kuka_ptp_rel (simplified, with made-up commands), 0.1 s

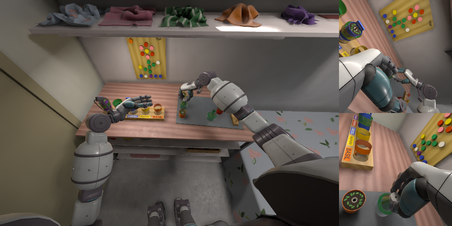R joints 44 38 -34 89 62 -65 -23, 727 -226 105, -1 0 -100, 69 73 0, 20, tips 20 38 152, 34 79 154, 8 79 153. L joints 9 14 -3 127 59 -63 79, 552 40 298, 8 -100 0, -86 -7 50, 79, tips 21 -8 153, 33 -108 155, 9 -108 155. Torso joints 554. Base. Head -8 53. Camera 121 -11 746, 60 -9 -80, -15 -99 0

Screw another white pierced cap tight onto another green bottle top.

R: PTP_REL {A1 -1.55, A2 -0.80, A3 0.70, A4 2.63, A5 -8.43, A6 -1.18, A7 11.70}
R: GRIP(5.3)
L: GRIP(79.2)
